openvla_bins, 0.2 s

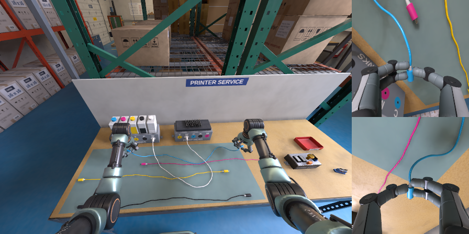R 423 206 771, 10 69 71, -59 -53 60, 4, tips 0 -12 128, 12 9 129, -12 11 130. L -291 227 747, -10 70 71, -51 57 -64, 5, tips 0 12 128, 12 -9 129, -12 -11 130. Base. Camera 1588, 0 -75 -66

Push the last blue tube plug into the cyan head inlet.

109 122 126 129 106 108 0 128 128 128 128 128 128 128 128 128 132 122 127 128 149 148 0 128 128 128 128 128 128 128 128 128 128 128 128
